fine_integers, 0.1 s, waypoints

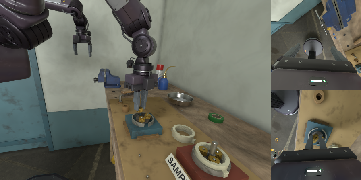R 193 -562 96, 0 0 -100, 83 -56 0, 19. L 511 -35 240, 0 0 -100, 0 -100 0, 110. Base. Camera -196 -670 291, 90 30 -31, 33 -94 6
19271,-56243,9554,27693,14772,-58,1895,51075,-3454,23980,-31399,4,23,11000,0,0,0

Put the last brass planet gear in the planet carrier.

19370,-55905,9094,27169,15749,-50,1,51101,-3446,23951,-31415,3,5,11000,-21,-33,5
